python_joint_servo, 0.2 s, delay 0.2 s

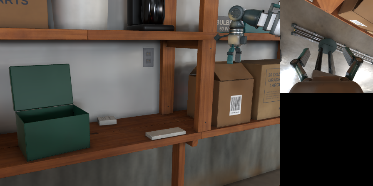R joints -31 106 13 13 0 -106 4, 452 241 373, 0 0 -100, 45 -89 0, 96. Torso joints 668. Base. Camera -513 1194 485, 89 -42 -20, -43 -90 1
arm.servo_j([-0.540, 1.848, 0.013, 0.013, 0.000, -1.846, 0.069])
arm.gripper.move(0.096)
torso.move(0.668)
base.move(0.000, 0.000, 0.000)

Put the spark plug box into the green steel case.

arm.servo_j([-0.540, 1.830, 0.012, 0.012, 0.000, -1.829, 0.069])
torso.move(0.630)
